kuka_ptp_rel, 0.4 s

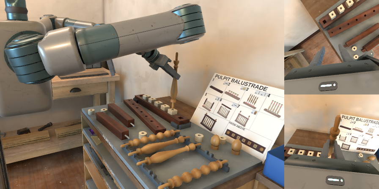R joints 105 19 -107 112 -135 80 102, 720 -20 260, 80 0 -60, 0 -100 0, 18. L joints 123 68 -120 122 -87 71 27, 539 359 218, 24 -11 -96, -42 -91 0, 60. Torso joints 751. Base. Camera 33 -869 497, 48 82 -30, 87 -50 3

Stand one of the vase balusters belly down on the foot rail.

R: PTP_REL {A1 -2.14, A2 -0.42, A3 -2.06, A4 0.08, A5 -3.06, A6 -0.53, A7 2.14}
R: GRIP(8.0)
L: PTP_REL {A1 0.08, A2 -0.01, A3 0.04, A4 -0.02, A5 0.09, A6 0.08, A7 -0.02}
